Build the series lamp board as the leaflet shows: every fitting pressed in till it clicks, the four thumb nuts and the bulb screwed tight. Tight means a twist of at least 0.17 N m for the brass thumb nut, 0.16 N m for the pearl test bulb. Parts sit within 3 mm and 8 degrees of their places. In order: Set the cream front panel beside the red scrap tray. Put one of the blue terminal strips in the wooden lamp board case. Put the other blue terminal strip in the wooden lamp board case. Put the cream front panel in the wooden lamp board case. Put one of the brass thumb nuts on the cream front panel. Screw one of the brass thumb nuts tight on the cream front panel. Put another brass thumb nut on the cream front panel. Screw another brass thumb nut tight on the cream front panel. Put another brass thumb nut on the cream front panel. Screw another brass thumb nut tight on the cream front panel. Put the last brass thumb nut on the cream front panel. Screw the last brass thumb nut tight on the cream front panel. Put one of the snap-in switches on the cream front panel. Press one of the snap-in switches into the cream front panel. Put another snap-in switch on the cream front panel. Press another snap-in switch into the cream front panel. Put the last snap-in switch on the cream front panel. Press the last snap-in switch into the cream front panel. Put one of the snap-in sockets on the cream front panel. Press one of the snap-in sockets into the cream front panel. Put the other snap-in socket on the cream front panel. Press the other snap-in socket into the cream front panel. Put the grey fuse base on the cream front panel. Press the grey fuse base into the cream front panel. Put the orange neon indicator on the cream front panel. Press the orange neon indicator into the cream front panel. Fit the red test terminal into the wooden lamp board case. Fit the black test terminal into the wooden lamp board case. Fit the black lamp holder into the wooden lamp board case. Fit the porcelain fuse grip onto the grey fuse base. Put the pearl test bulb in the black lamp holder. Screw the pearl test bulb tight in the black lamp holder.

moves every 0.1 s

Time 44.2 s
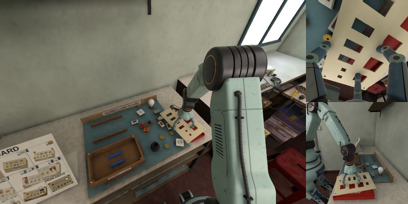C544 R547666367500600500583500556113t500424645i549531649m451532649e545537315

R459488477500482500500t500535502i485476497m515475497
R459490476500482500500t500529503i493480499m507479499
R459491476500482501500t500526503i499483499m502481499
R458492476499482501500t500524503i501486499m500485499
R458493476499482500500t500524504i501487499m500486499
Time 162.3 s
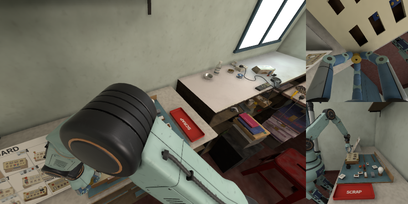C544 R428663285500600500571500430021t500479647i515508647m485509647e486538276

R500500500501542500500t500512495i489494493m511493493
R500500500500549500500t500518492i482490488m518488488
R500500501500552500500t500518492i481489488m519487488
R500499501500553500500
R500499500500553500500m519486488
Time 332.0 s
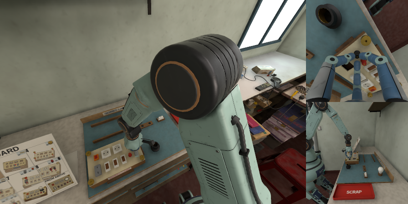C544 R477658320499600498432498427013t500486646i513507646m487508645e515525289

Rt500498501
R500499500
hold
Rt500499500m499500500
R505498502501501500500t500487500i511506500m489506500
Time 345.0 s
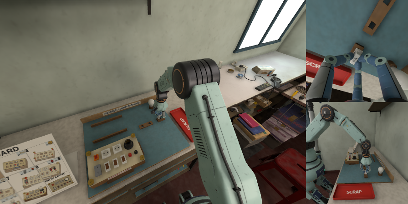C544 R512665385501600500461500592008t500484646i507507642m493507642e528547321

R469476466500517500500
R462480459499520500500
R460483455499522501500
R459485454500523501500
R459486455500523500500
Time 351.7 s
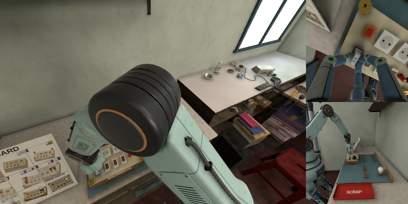C544 R432660298487599504591510541007t500484645i506507642m495507642e494533280

R500507499
R500503500
R500500500
R500498500
hold
Rm508491494
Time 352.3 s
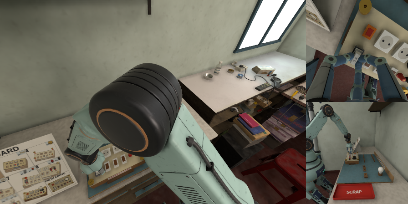C544 R433659298488599504591510541008t500483646i507508643m494508642e495532280

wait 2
Rt500507497i496496497m504495497
Rt500499500i499500500m501500500
Rt500498500i502501500m498501500
R500499499t500497500i502501500m497501500
Rm498501500
hold
Rt500501500i501500500m499500500
hold
R500497500
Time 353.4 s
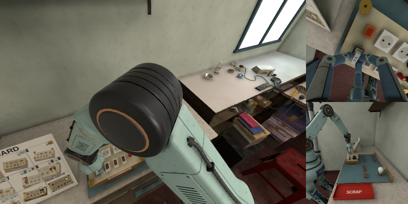C544 R433659298488599504591510541014t500481646i509509643m492510643e495532280

R500494500
R500491500
R500487500
R500488500t500499500i503501501m496501501
Ri506501502m493501502
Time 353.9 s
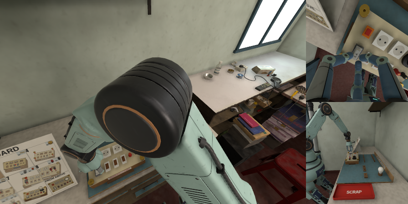C544 R433654298488599504591510541016t500481646i511509644m490510643e498529279

Rt500498501i507501503m493501503
Rm494501503
Ri504501502
R504498507500498499500t500488500i512507501m487506501
R510494519500494499500t500486500i514508501m486507501
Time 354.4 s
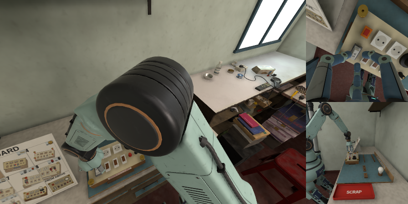C544 R434653300489599503590509543037t500473647i522513647m478513647e499529279

R518493534501490499500i511506500m489506500
R525494547501487498500t500495500
R528495553501484498500
R529496556502483498500
R530498556502483497500
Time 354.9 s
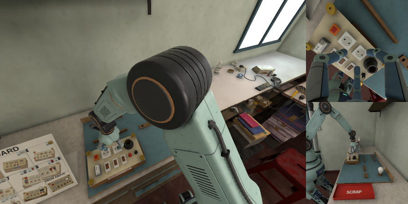C544 R448650327491600502575506566054t500465647i530518647m470518647e506529288

R529498555501483497500
R529498555501483498500
R529499555502484498500
R530500556502483498500
R530500556501483498500
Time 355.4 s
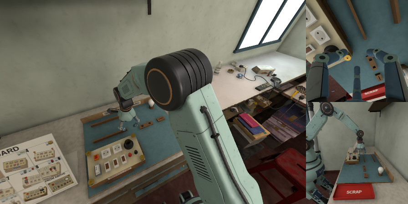C544 R465649357494600501550502586054t500465647i530518647m470518647e511534301

R529500555501483498500
R529500555501483497500
R529501555501483497500
R529501556501483498500
R530502556501483498500
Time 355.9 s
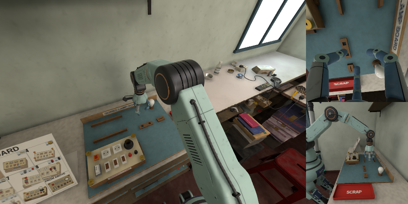C544 R481649388497600500520501598054t500465647i530518647m470518647e516547317

R530502556501484498500
R528503554501484498500
R527504551501484499500
R523505543501487499500
R516506530501491499500
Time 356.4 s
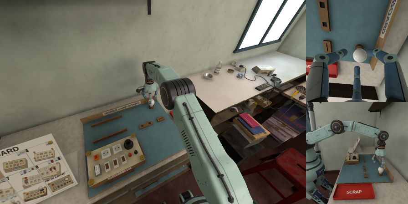C544 R495651414500600499493501600054t500465647i530518647m470518647e521570332

R509505518501495499500
hold
R500500502
hold
R500501500500500500500
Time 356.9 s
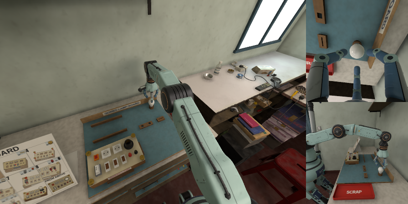C544 R497652417500600500490500599054t500465647i530518647m470518647e522578335

R499505500
R499512500
R499518501
R499520501
R500518500
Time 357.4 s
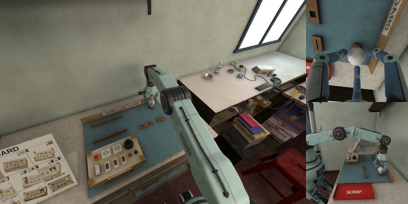C544 R496660418500600500490500599054t500465647i530518647m470518647e521582336

R500513500
R500507500
hold
hold
hold
Rt500511500i490494500m510494500
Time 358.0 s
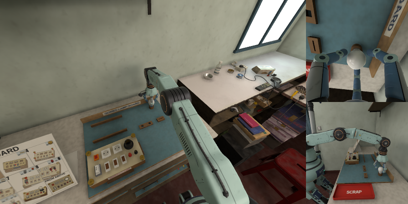C544 R496663418500600500490500599054t500465647i530518647m470518647e521583336

Rt500504499i495497499m504497499
Rt500504500i497498500m503498500
Rt500504499i496497499m504497499
Rt500510497i489494496m511494496
Rt500514495i483490493m517491493
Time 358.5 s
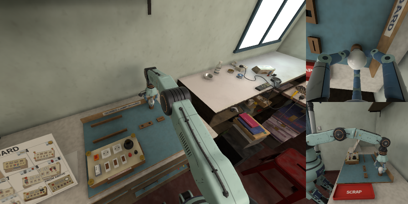C544 R496663418500600500490500599042t500471646i525515647m474515646e521583336

R500497500t500514495i482490493m517490493
R500491500i483490493
R500484500
R500480500
R498477494500492500500i483491493
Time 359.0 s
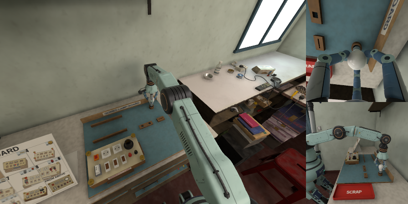C544 R496656417500600500488500599041t500472646i525514646m475515646e521580336

R494475482500479500500
R489475470500466500500
R485479462500456500500
R485484458499451500500
R484487457499449500500
